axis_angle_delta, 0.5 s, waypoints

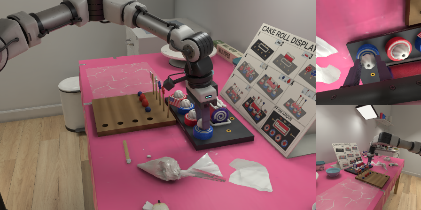R 788 -92 826, 13 -1 -99, 2 100 0, 33. Base. Camera 455 -801 1280, 24 86 -46, 96 -28 -1

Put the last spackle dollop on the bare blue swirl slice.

position: 0.0 0.0 -1.1; rotation: -0.42 -0.75 0.51 0.1; gripper: 4.6
base: 0.0 0.0 0.0
